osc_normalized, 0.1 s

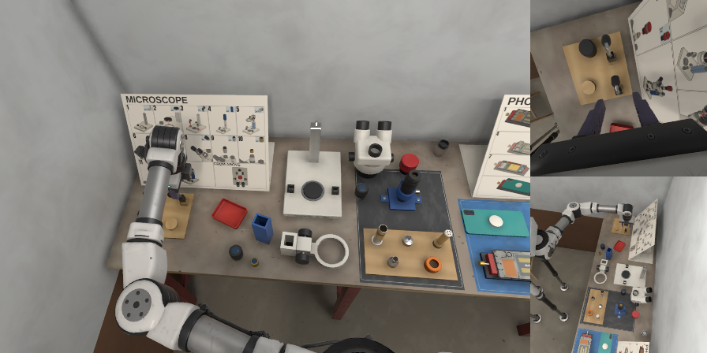R 796 309 107, 6 19 -98, 97 -25 1, 49. Base. Camera 268 73 924, 53 -2 -85, -17 -98 -8

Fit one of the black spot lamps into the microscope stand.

[0.000, 0.009, -0.059, 0.000, 0.000, -0.007, 0.26, 0.000, 0.000, 0.000]
